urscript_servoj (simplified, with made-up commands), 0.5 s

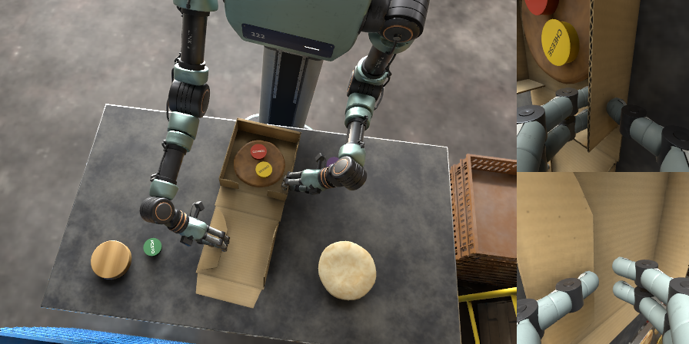R joints 31 -2 51 44 -80 -100, 581 -54 30, 5 71 -70, -9 71 70, 11, tips 0 -12 143, 12 16 146, -12 16 146. L joints -12 1 114 37 -98 -81, 352 103 54, 2 -59 -81, -3 81 -59, 6, tips 0 12 146, 12 -11 147, -12 -13 146. Torso joints 780. Base. Camera 781 81 1172, -37 -7 -93, -26 96 3
right: servoj([0.5353, -0.0336, 0.8954, 0.7699, -1.4045, -1.7454])
right: rq_move(232)
right: set_thumb([0.000, -0.012, 0.143])
right: set_index([0.012, 0.016, 0.146])
right: set_middle([-0.012, 0.016, 0.146])
left: servoj([-0.2138, 0.0118, 1.9857, 0.6474, -1.7119, -1.4213])
left: rq_move(242)
left: set_thumb([0.000, 0.012, 0.146])
left: set_index([0.012, -0.011, 0.147])
left: set_middle([-0.012, -0.013, 0.146])
set_torso([0.780])
set_base([0.000, 0.000, 0.0000])

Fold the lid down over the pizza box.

right: servoj([0.5411, -0.0339, 0.8746, 0.7721, -1.3965, -1.7536])
right: rq_move(191)
right: set_thumb([0.000, -0.031, 0.149])
right: set_index([0.012, 0.018, 0.147])
right: set_middle([-0.012, 0.018, 0.147])
left: servoj([-0.2098, 0.0113, 1.9803, 0.6470, -1.7122, -1.4215])
left: rq_move(255)
left: set_thumb([0.000, -0.011, 0.134])
left: set_index([0.012, 0.008, 0.139])
left: set_middle([-0.012, 0.006, 0.140])
set_base([0.000, 0.000, -0.0003])
